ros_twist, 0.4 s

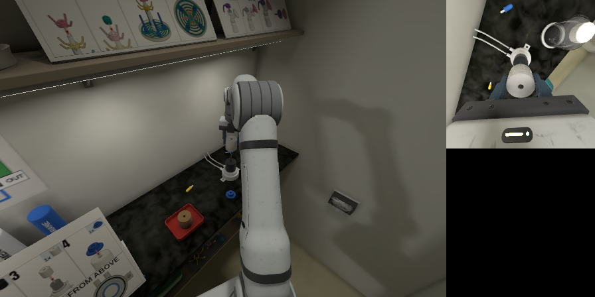R 633 -196 221, 0 1 -100, -56 -83 -1, 54. Base. Camera 4 115 726, 73 -31 -61, -39 -92 0

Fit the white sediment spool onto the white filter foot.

twist: {linear: {x: 0.002, y: -0.003, z: -0.022}, angular: {x: -0.01, y: -0.01, z: -0.45}}
gripper: {position: 0.048}
cmd_vel: {linear: {x: 0.000, y: 0.000}, angular: {z: 0.000}}
